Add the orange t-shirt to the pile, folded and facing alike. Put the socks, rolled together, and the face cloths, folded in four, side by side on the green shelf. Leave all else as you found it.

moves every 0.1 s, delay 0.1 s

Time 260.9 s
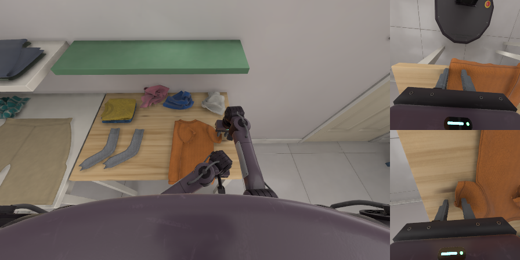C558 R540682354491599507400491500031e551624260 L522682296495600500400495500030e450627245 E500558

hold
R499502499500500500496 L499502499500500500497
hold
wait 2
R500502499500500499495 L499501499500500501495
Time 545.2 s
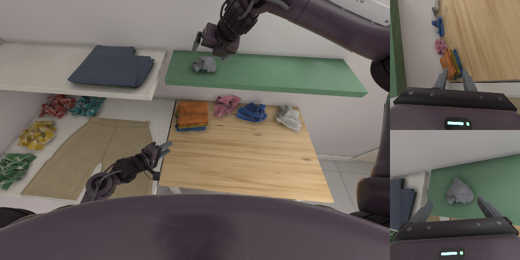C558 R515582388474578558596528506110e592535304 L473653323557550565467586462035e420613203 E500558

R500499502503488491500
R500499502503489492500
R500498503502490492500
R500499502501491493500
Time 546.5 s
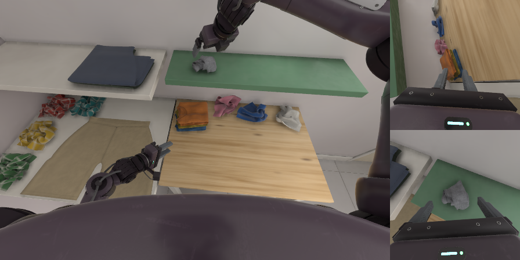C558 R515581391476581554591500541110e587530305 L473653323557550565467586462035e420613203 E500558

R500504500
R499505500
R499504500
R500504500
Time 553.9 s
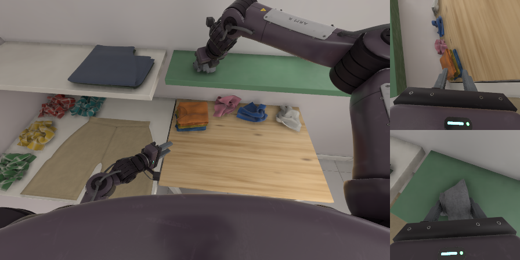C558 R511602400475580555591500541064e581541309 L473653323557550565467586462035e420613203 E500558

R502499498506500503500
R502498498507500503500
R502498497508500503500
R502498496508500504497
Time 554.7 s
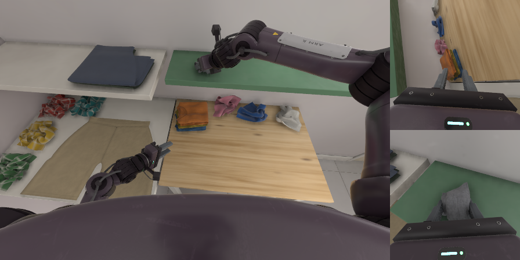C558 R511601398469564570591500540055e593546305 L473653323557550565467586462035e419613203 E500558

R502499495506500503500
R502499496504500502500e505501498
R501498497502500501500
hold
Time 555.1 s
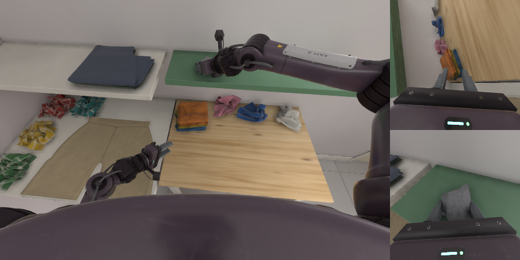C558 R512601397467557575592500540055e598548302 L473653323557550565467586462035e419613203 E500558

R500500499
hold
hold
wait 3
R499499499
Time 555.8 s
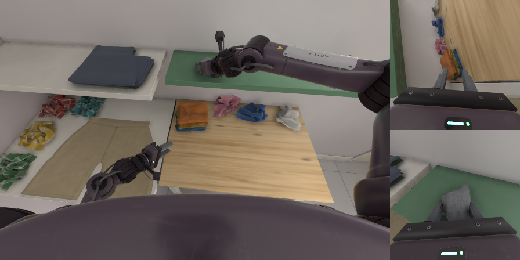C558 R512601397466556576591500540055e598548302 L473653323557550565467586462035e420613203 E500558

hold
hold
hold
R501500499501500500513
hold
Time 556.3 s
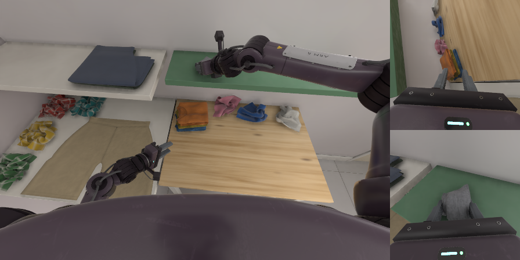C558 R512601397466556576591500540055e598548302 L473653323557550565467586462035e420613203 E500558

hold
hold
R500499498500500500516
hold
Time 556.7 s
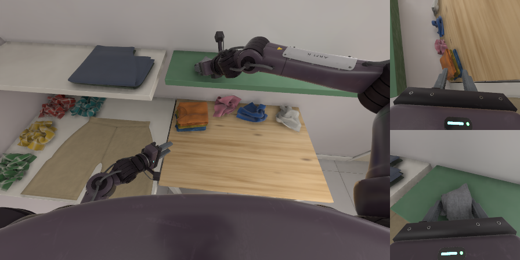C558 R512602397466555576591500540075e598548302 L473653323557550565467586462035e420613203 E500558

R500498499500500500518
hold
hold
R501495496499500500500
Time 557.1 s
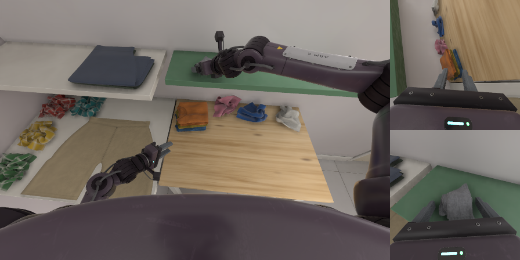C558 R512601397466556576591500540100e598548302 L473653323557550565467586462035e420613203 E500558

R502488492498500499500
R504482489498500499500
R506479487497500498500
R508477486496500498500
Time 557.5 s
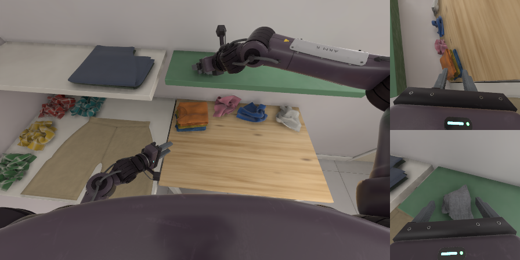C558 R513596394467558574591500540100e599545301 L473653323557550565467586462035e420613203 E500558

R509476484496500498500
R512476484497500498500
R515477484497500499500
R516480485497500499500
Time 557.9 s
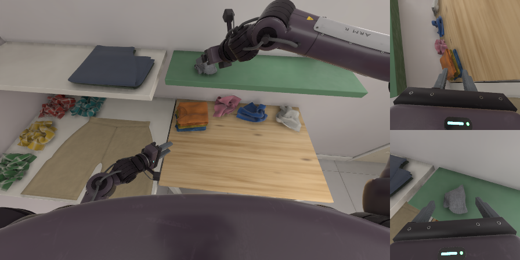C558 R518586387469563571591500540100e603540298 L473653323557550565467586462035e420613203 E500558

R517482486497500499500
R515484487498500499500
R513488489498500499500
R508492493
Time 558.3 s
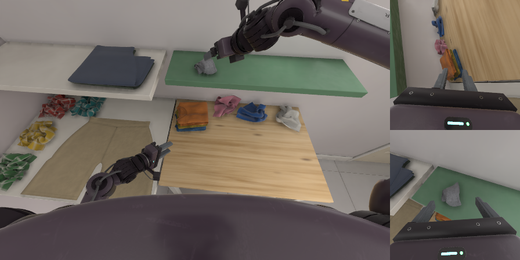C558 R525578382469566569591500540100e607537293 L473653323557550565467586462035e419613203 E500558

R503497497
hold
hold
R503500492499502502470e503498496
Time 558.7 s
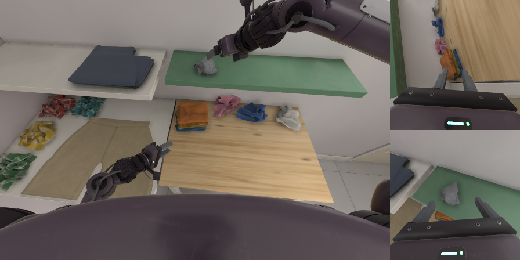C558 R526577381470566568591500540100e609536292 L473653323557550565467586462035e419613203 E500558

R506500486499504504500
R508500482499505506500
R509501481498506507500
R509502480497506507500
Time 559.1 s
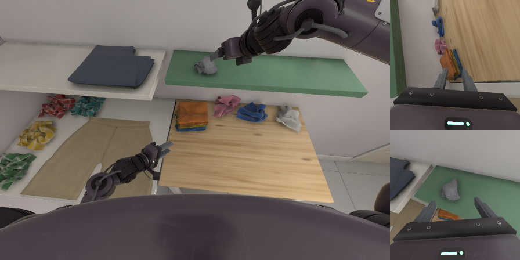C558 R529577375469566569594507534087e612536288 L473653323557550565467586462035e419613203 E500558

R509503480497506507500
R509504479497507508500
R509504478497508509500
R510505477497508509500
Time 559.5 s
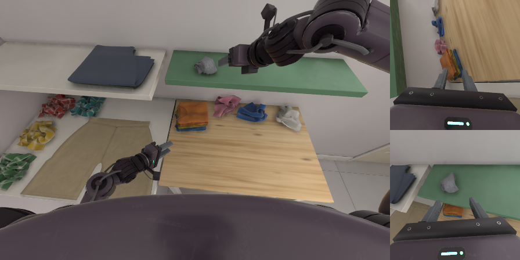C558 R533579367469565569595520524070e618539282 L473653323557550565467586462035e419613203 E500558

R511506477497508509500
R511506477497508510500
R510507478497509511500
R510509480496510511500
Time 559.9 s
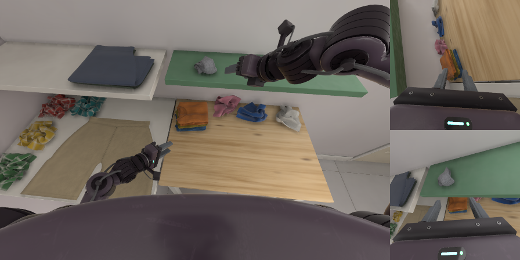C558 R538582357468563570593535511070e624543273 L473653323557550565467586462035e419613204 E500558

R510509482496510511500
R510509484496510511500
R510510486496510511480
R509512489495510512500
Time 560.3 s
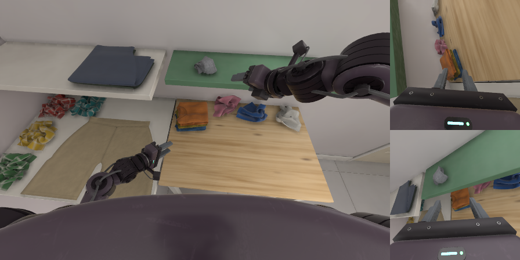C558 R542586350468562572586551494070e629547264 L473653323557550565467586462035e419613204 E500558

R509513491495510512500
R509515492495510512500
R509517492494510512500
R510519493494510513500
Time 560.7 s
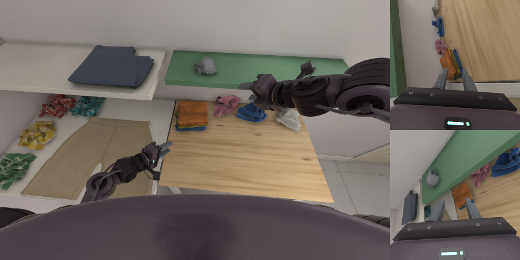C558 R547593346468562572572565477050e631550255 L473653323557550565467586462035e419613204 E500558

R510521493494511513500
R509523493494511513500
R508525493494510513500
R509526494494511513500
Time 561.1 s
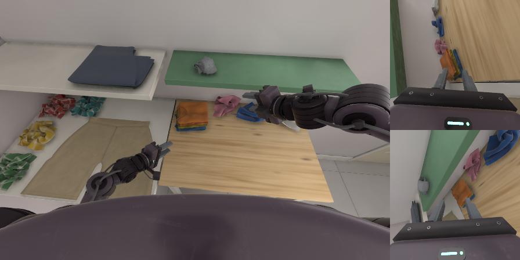C558 R551603344467562571553575460050e632552248 L473653323557550565467586462035e419613204 E500558

R508526495494511513500
R507527495494511513500
R506527495494511513500
R505526496494511513500
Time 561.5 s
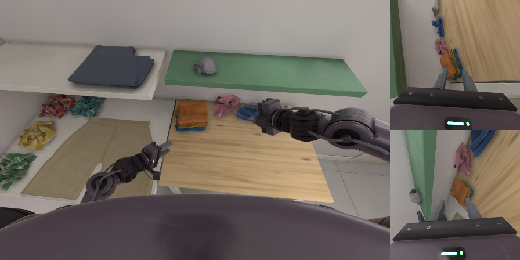C558 R555615342467562571529578445050e633553243 L473653323557550565467586462035e419613204 E500558

R504526497494510513500
R503525497494510512500
R502525497494511512486
R500523499494511512500
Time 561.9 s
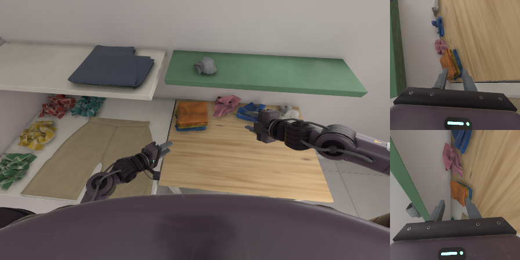C558 R557627341466562571504576435050e633554243 L473653323557550565467586462035e419613204 E500558

R499521501493510512500
R498521503492510511500
R497521505491510510500e498504521
R497519508492510510500
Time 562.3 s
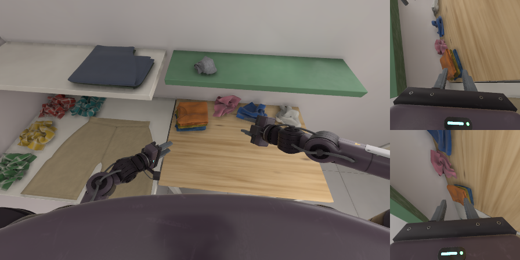C558 R557637342466564569479566428036e632557249 L473653323557550565467586462035e419613204 E500558

R496518510492510510500
R495520510492510510500
R495518513493510509500
R495517514493509509500
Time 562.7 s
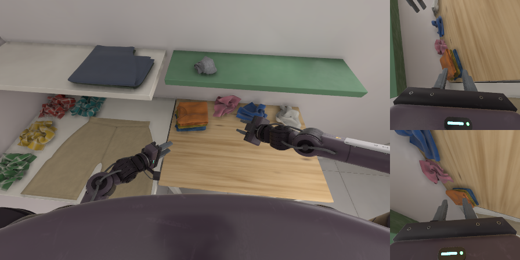C558 R555646347466567566459553426036e630559258 L473653323557550565467586462035e419613204 E500558

R495516514493508509500
R494516515493508508500
R493516515493508508500
R493514515494508508500
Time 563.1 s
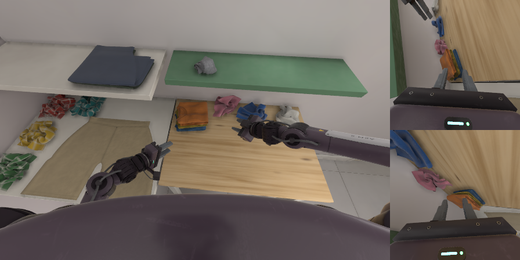C558 R553654354465569563443538427036e626563267 L473653323557550565467586462035e419613204 E500558

R494513515494508507500e490505519
R494513514495507506500
R494511514495506506500
R494511513495506506500
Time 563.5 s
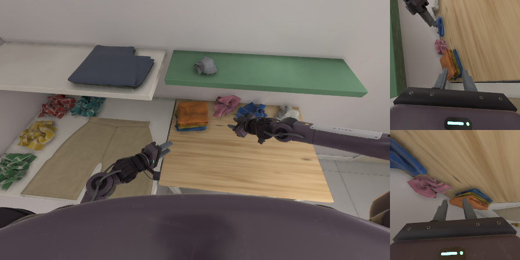C558 R550660361465571561431525432036e622567275 L473653323557550565467586462035e419613204 E500558

R494510512496506506500
R494509511496505505500
R494507509497504504500
R497504505498503502500
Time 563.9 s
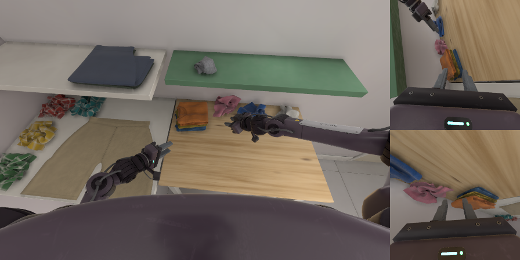C558 R548665367464572559424514436036e617570281 L473653323557550565467586462035e419613203 E500558

hold
hold
hold
R500498499
Re500501501 L499499499e500504501
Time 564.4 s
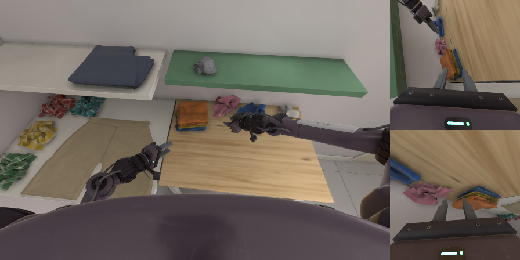C558 R547665368464572559423512438036e616571282 L473653323557550565467586462035e419613203 E500558

Re501503500 Le499508501
R499499499e503506499 Le498511501
Re503508498 L500498499e497513502
Re504509497 L500498499e496516502
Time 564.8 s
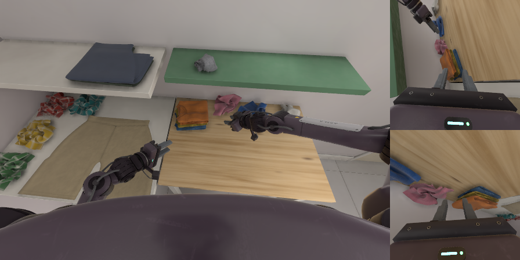C558 R547662368464572559423512437036e617569282 L473649323557550565467586462035e419612203 E500558

Re504510497 Le495518503
Re505511496 Le495519504
Re504511497 Le495520504
Re504512497 Le495520505
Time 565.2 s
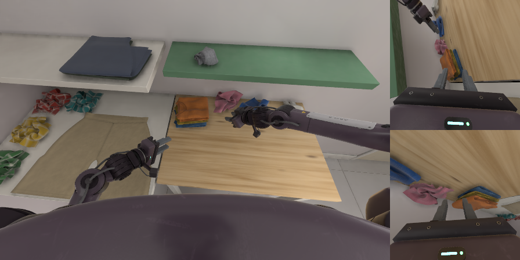C558 R547654368464572559423512438036e619565280 L473641323557550565467586462035e417611204 E500558

Re504512497 Le494519505
Re503510497 Le495518506
Re502509498 L500500499e495515505
Re501507499 Le496512505
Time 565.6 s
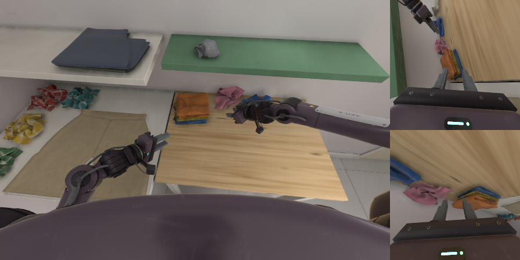C558 R547646368464572559423512438036e621562278 L473633323557550565467586462035e415611205 E500558

R500500499
Re500503500 Le499505503
hold
hold
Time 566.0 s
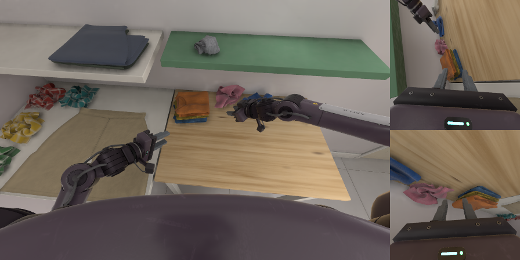C558 R547643368464572559423512438036e622562277 L473630323557550565467586462035e414612207 E500558

hold
hold
R496504509500501500506
R492508519499502500500
R489511525498502500500
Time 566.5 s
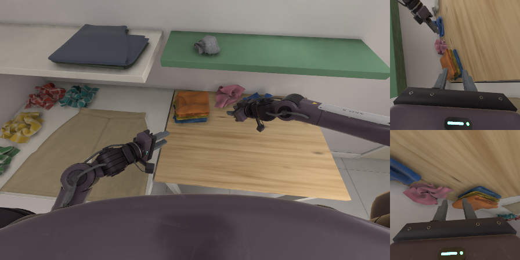C558 R547644370464572559423512438036e621563279 L473630323557550565467586462035e414612207 E500558

R489513528498503500500
R488514529498504500500
R488515528498505500500e473507526
R489516526498505500500
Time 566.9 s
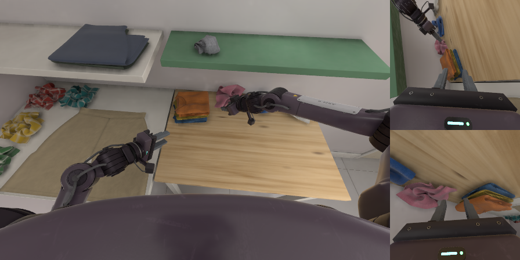C558 R542650382467574558420510441042e611567289 L473630323557550565467586462035e414612206 E500558

R489515524498504500500
R490516519498503500500
R492516515499503500500
R493515512
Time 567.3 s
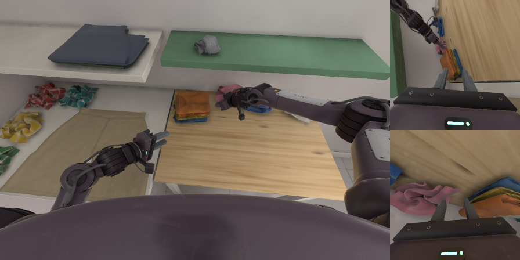C558 R538657393470576557416508446042e600571298 L473630323557550565467586462035e414612206 E500558

R494513509
R496512506
R497509503 L500500499
R498504501
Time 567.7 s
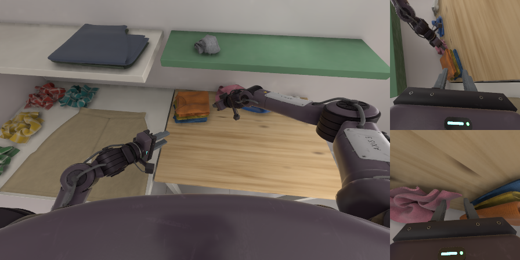C558 R535664398471576558416508447042e593575301 L473630323557550565467586462035e414612206 E500558

hold
hold
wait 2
R500500499
R500501499
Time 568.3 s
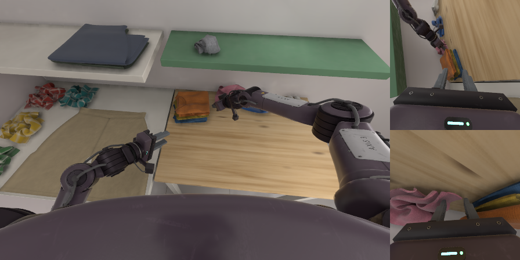C558 R534665398471576558415508447042e591576302 L473630323557550565467586462035e414612206 E500558

R500502499
R501502499
hold
R500501499
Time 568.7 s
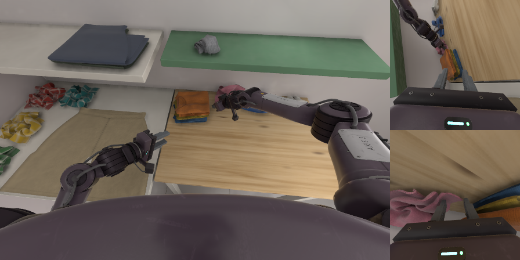C558 R534666398471576558415508447042e591576302 L473630323557550565467586462035e414612206 E500558

hold
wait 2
R500500499500500500494
R500501499
hold
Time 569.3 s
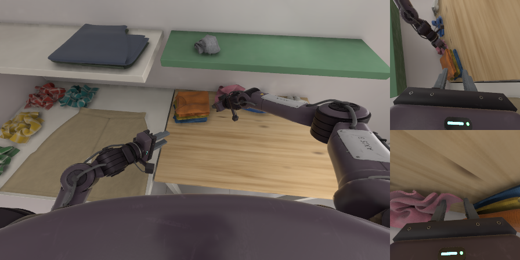C558 R534666398471576558415508447042e591577302 L473630323557550565467586462035e414612206 E500558

R500501498
R500502498
hold
R500501499500500501493
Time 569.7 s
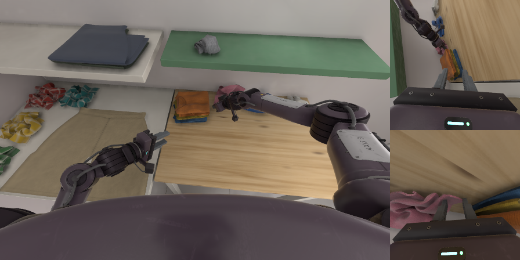C558 R534667398471576558415508447036e591577302 L473630323557550565467586462035e414612206 E500558

R500502499
hold
hold
R500503498499500500494
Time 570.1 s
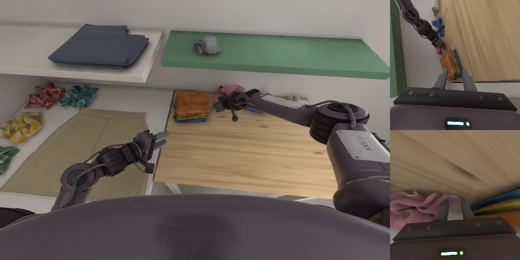C558 R534667399471576558415508447029e591577302 L473630323557550565467586462035e414612207 E500558

hold
hold
R499502498
R499502498499499500494
hold
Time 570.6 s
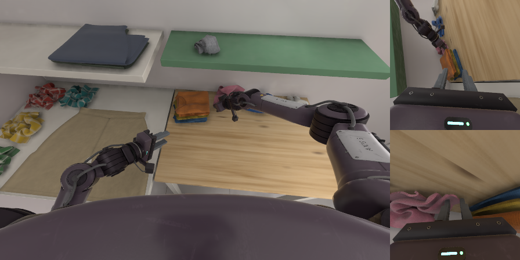C558 R535667399471576558415508448023e590577302 L473630323557550565467586462035e414612207 E500558

hold
hold
R499503497499500500493
hold
